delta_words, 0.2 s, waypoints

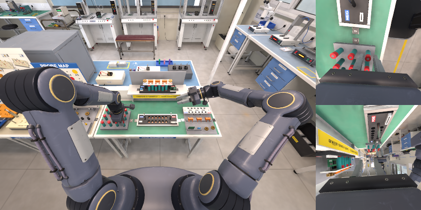R 132 530 484, -91 42 0, 0 0 -100, 32. L -225 626 385, 0 100 0, 0 0 -100, 30. Base. Head 0 50. Camera 696, 0 77 64, 100 0 0

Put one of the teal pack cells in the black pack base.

R right 0 L down 7 B500500500
